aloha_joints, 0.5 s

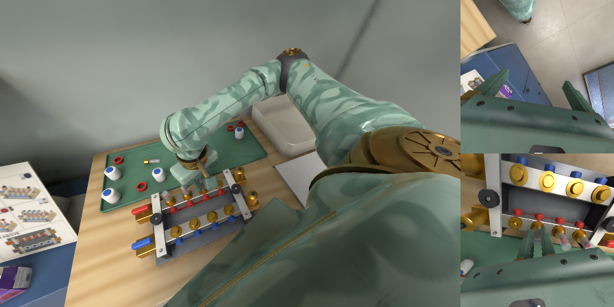R joints 94 41 -100 130 114 -100 116, 334 -141 999, -1 -1 -100, -9 100 -1, 15. L joints 88 119 -69 137 -118 121 -173, 204 463 1123, 0 1 -100, -50 87 0, 110. Torso joints 378. Base. Head -42 50. Camera 110 -52 1411, 48 -43 -77, -67 -74 0
[1.542, 2.084, -1.197, 2.387, -2.066, 2.115, -3.013, 1.00, 1.639, 0.713, -1.739, 2.275, 1.987, -1.749, 2.024, 0.13, 0.378, 0.000, 0.000, 0.000, -0.732, 0.872]

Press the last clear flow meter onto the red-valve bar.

[1.543, 2.085, -1.199, 2.387, -2.066, 2.112, -3.014, 1.00, 1.673, 0.700, -1.738, 2.275, 2.028, -1.764, 2.038, 0.27, 0.378, 0.000, 0.000, 0.000, -0.731, 0.871]
